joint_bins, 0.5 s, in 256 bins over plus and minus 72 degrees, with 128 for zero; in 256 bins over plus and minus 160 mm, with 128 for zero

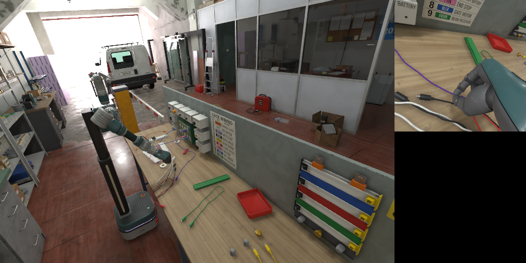R joints 33 114 -85 116 -7 -24 138, 319 -544 973, 22 6 -97, 73 -68 12, 0, tips 15 39 123, 18 51 125, 6 45 61, -10 43 55, -22 42 50. Torso joints 800. Base. Camera 1 -1700 1763, 40 81 -44, 86 -49 -11

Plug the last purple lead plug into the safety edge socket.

113 125 141 115 140 137 117 38 128 115 129 126 143 129 129 127 136 128 127 133 129 126 133 128 128 128 128
